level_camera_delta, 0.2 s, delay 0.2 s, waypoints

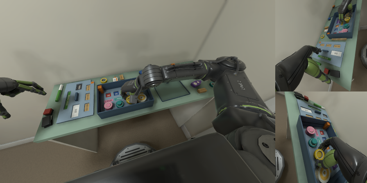R -41 420 278, 3 100 -1, -87 3 49, 37, tips 16 20 125, 23 73 126, 6 71 125, -10 43 56, -22 42 51. L -423 299 181, 0 100 0, -48 0 -88, 96, tips 15 12 123, 24 -105 124, 6 -106 125, -10 -40 66, -21 -39 60. Base. Head -15 52. Camera 1265, 0 79 62, 100 0 0

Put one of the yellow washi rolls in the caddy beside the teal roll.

R500502500500501500486t500515497i499493499m500493498r500500500l500500500 L501500500t500500500i499500500m500500500r500500500l500500500 B500501500
